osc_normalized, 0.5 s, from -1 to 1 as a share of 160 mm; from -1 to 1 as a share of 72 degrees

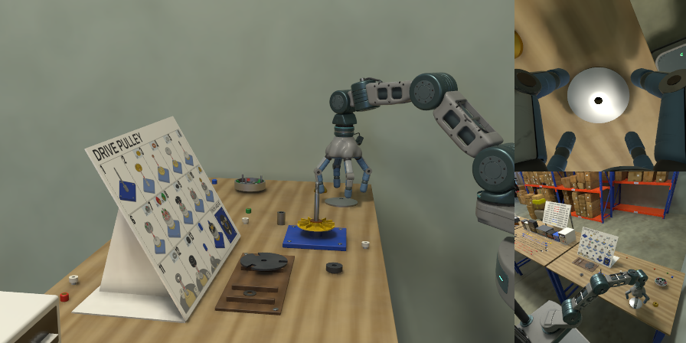R 584 -371 49, -1 1 -100, -38 92 1, 110, tips 0 -65 157, 64 0 158, 0 65 157, -64 0 157. Base. Camera 362 1422 473, 26 -94 -21, -96 -27 1

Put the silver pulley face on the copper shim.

[0.018, -0.008, -0.174, -0.005, -0.004, 0.000, -0.38, 0.000, 0.000, 0.000, 0.000, 0.000, 0.000, 0.000, 0.000, 0.000, 0.000, 0.000, 0.000, 0.000, 0.000, 0.000]
